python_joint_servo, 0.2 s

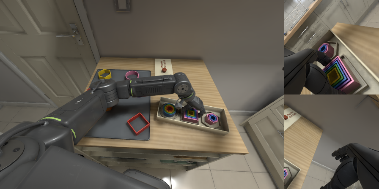R joints -6 124 23 118 -78 57 -136, 466 -295 321, 0 0 -100, 100 0 0, 81, tips 13 -10 103, 18 89 104, 3 90 105, -11 90 102, -24 88 86. L joints 63 12 -76 87 73 -60 -18, 472 -115 32, 1 1 -100, -8 100 0, 61, tips 13 -1 104, 20 -75 105, 5 -76 105, -8 -34 48, -18 -35 44. Torso joints 704. Base. Head 18 51. Camera 126 23 529, 60 20 -77, 32 -95 0
right.servo_j([-0.107, 2.168, 0.398, 2.063, -1.361, 0.996, -2.375])
right.gripper.move(0.081)
right.move_thumb(0.013, -0.010, 0.103)
right.move_index(0.018, 0.089, 0.104)
right.move_middle(0.003, 0.090, 0.105)
right.move_ring(-0.011, 0.090, 0.102)
right.move_little(-0.024, 0.088, 0.086)
left.servo_j([1.106, 0.211, -1.321, 1.512, 1.276, -1.054, -0.311])
left.gripper.move(0.061)
left.move_thumb(0.013, -0.001, 0.104)
left.move_index(0.020, -0.075, 0.105)
left.move_middle(0.005, -0.076, 0.105)
left.move_ring(-0.008, -0.034, 0.048)
left.move_little(-0.018, -0.035, 0.044)
torso.move(0.704)
base.move(0.000, 0.000, 0.000)
head.move(0.321, 0.883)

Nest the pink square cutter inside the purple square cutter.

right.servo_j([-0.108, 2.168, 0.398, 2.061, -1.360, 0.995, -2.376])
left.servo_j([1.105, 0.210, -1.322, 1.509, 1.275, -1.053, -0.313])
left.gripper.move(0.066)
left.move_thumb(0.013, 0.001, 0.104)
left.move_index(0.020, -0.078, 0.105)
left.move_middle(0.005, -0.078, 0.105)
